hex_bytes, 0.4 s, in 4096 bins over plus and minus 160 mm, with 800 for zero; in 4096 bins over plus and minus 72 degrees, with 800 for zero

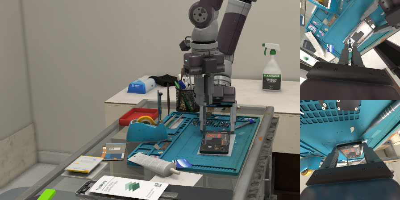R 177 462 1358, -12 80 -59, 98 0 -19, 74. L 130 347 1262, 0 100 0, 95 0 30, 14. Base. Camera 486, -1 26 96, 100 3 0

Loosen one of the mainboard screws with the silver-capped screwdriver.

80080080080080080046D7FF7FD7BB7FE8007E0FFF800800800
